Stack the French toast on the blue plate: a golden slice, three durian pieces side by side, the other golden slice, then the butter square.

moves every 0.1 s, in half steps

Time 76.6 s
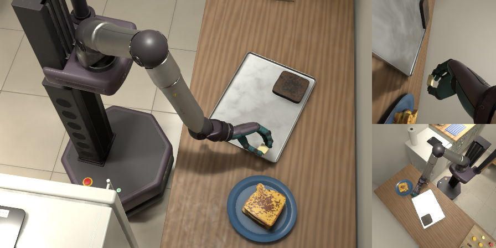C561 R556857423565556449569485571023t515529624i521567625m504566625r488561621l472563609e470750447

R490506359503496503500
R490504359503496505500
R491502363504494507500
R490500373504496507500
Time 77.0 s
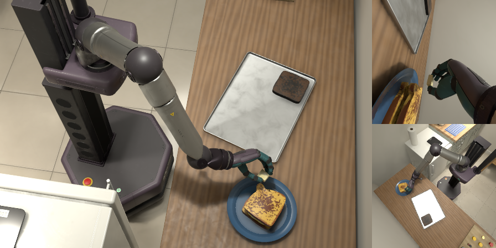C561 R555858400565559452567485573023t515529624i521567625m504566625r488561621l472563609e466757439

R491498392506496508500
R492496413504498507500
R495494434503498505500
R496496460
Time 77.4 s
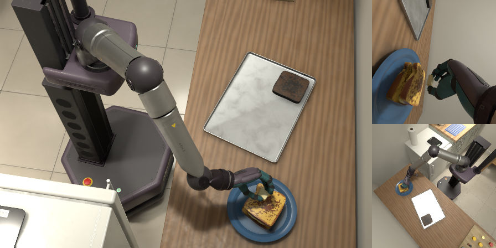C561 R554858386564562455566485573023t515529624i521567625m504566625r488561621l472563609e466763435

R497496479
R498498493
R499496498500500500500
hold
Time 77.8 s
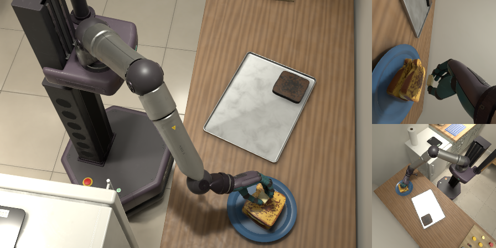C561 R554858384564563455566485573023t515529624i521567625m504566625r488561621l472563609e467764434

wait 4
R499498504
R498498506
hold
hold
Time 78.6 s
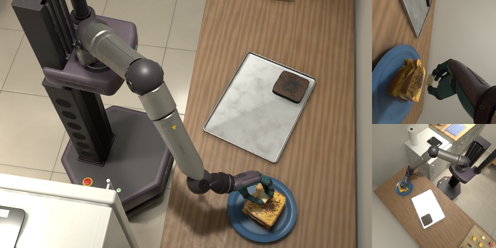C561 R554858384564563455566486573023t515529624i521567625m504566625r488561621l472563609e467764434

hold
hold
R504506499
R509514496
R512528493
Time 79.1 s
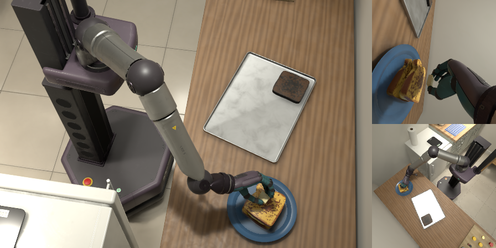C561 R554859384564563455566485573023t515529624i521567625m504566625r488561621l472563609e467765434

R512534493
R508534494
R505528497500500500500
R502518501t501500500i499500500m500502500r499503501l500503501
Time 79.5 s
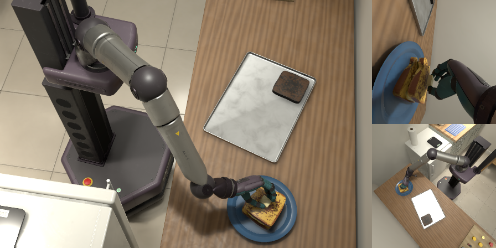C561 R556865382564563455566485573023t515529624i521567625m504566625r488561621l472563609e469771433

Rt500495500i500504500m500505500r499508501l500508501
R499502502t500492500i500506500m500507500r500510500l500511500
Rt500492500r500509500l500509499
Rm500503500
